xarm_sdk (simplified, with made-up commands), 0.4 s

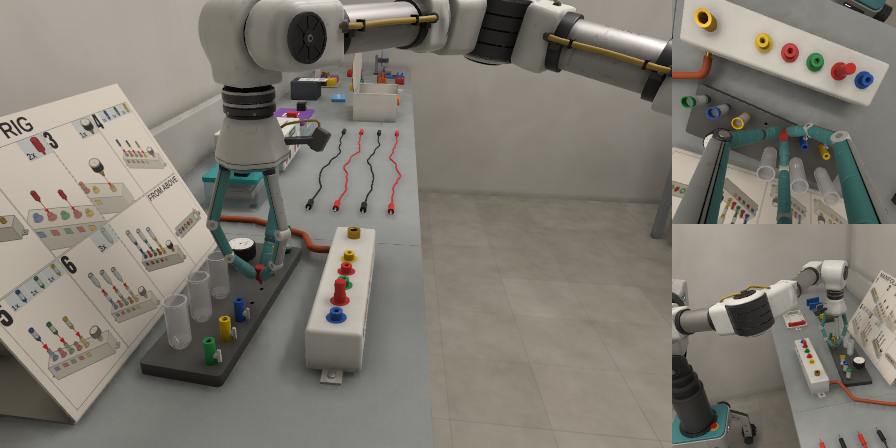R 693 -145 67, 0 0 -100, 12 99 0, 7, tips 0 -10 199, 9 5 199, -9 5 199. Camera 486 400 393, 17 -89 -41, -98 -19 1
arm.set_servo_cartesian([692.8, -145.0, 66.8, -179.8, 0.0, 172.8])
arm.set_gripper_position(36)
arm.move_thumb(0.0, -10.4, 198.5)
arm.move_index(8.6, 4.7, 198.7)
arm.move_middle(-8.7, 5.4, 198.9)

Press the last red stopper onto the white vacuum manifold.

arm.set_servo_cartesian([600.4, -176.1, 108.1, -179.8, -0.4, 166.2])
arm.set_gripper_position(0)
arm.move_thumb(0.0, 3.0, 194.1)
arm.move_index(-9.1, -5.6, 191.0)
arm.move_middle(9.3, -5.3, 191.2)
